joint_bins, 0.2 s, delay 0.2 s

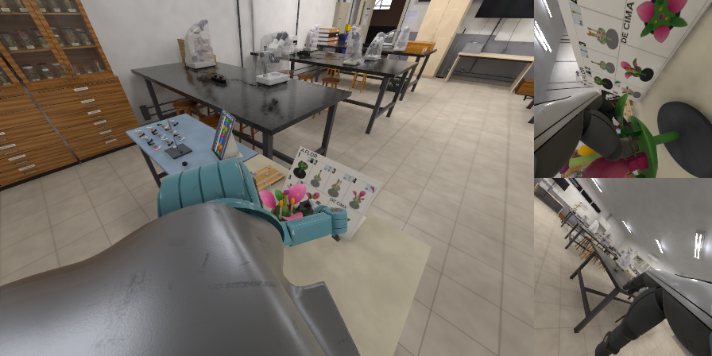R joints -7 27 20 131 20 -62 13, 442 -400 1146, 47 -9 -88, 87 -15 48, 96, tips 15 -12 123, 21 106 124, 4 106 125. L joints 10 23 0 71 144 89 -138, 315 566 911, -60 42 -69, -53 -85 -6, 20, tips 15 -23 124, 16 -71 125, 7 -43 71. Torso joints 489. Base. Head 74 40. Camera 46 82 1556, 21 74 -64, 96 -27 0

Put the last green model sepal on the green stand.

128 128 128 128 128 128 128 255 128 128 128 128 128 128 128 128 128 127 129 129 133 129 131 125 55 128 128 128 128 128 128 128 128 128 128 128 128 128 128 128
